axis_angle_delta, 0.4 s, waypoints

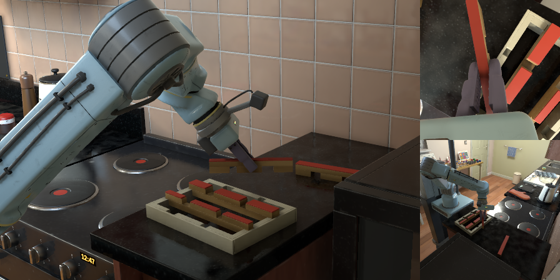R 564 -143 1073, 38 -48 -79, -78 -63 0, 11. Camera -260 -825 1471, 69 65 -31, 68 -74 -4

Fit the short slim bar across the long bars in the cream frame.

position: -3.9 -1.7 0.3; rotation: 0.01 0.00 1.00 26.1; gripper: 0.0
